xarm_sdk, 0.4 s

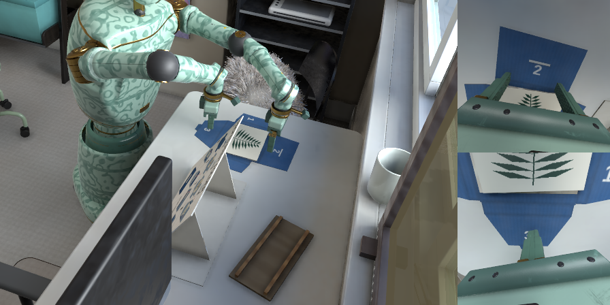R 460 10 38, -1 0 -100, 41 -91 0, 0. L 693 66 40, -1 -1 -100, 17 -99 1, 90. Base. Camera 1115 -1160 1065, -33 68 -65, 86 50 9
right.set_servo_cartesian([460.1, 10.1, 38.2, 179.9, 0.4, 24.1])
right.set_gripper_position(0)
left.set_servo_cartesian([693.2, 65.9, 40.1, 179.5, 0.9, 9.5])
left.set_gripper_position(699)
base.move(0.0, 0.0, 0.0)

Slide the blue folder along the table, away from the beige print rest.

right.set_servo_cartesian([463.2, 7.7, 23.7, 180.0, 0.4, 24.1])
right.set_gripper_position(4)
left.set_servo_cartesian([697.5, 61.7, 23.6, 179.5, 0.9, 9.0])
base.move(-0.1, 0.1, 0.0)
